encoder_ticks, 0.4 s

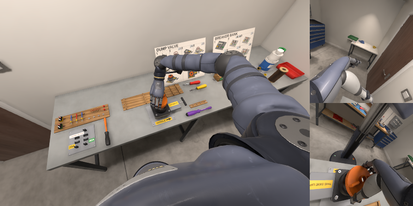R joints 73 37 -98 72 116 -84 -119, 474 -206 1019, 0 0 -100, -86 52 0, 93, tips 15 -8 124, 21 100 126, 4 100 126, -13 95 123, -27 95 107. L joints -1 139 22 138 -97 103 14, 398 404 1463, 74 40 -54, 48 -88 0, 96, tips 15 12 123, 21 -106 124, 4 -106 125, -13 -107 122, -28 -104 102. Torso joints 917. Base. Head -22 57. Camera 115 -27 1614, 50 -21 -84, -38 -92 0
2876,2469,927,2870,3372,1089,689,93,15,-8,124,21,100,126,4,100,126,-13,95,123,-27,95,107,2032,3630,2301,3620,947,3214,2206,96,15,12,123,21,-106,124,4,-106,125,-13,-107,122,-28,-104,102,917,0,0,2048,1794,2700

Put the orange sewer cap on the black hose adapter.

2852,2475,928,2857,3363,1104,673,78,14,20,127,20,84,128,4,90,125,-13,91,122,-28,96,106,2032,3629,2301,3620,947,3214,2206,96,15,12,123,21,-106,124,4,-106,125,-13,-107,122,-28,-104,102,917,0,0,2048,1795,2699
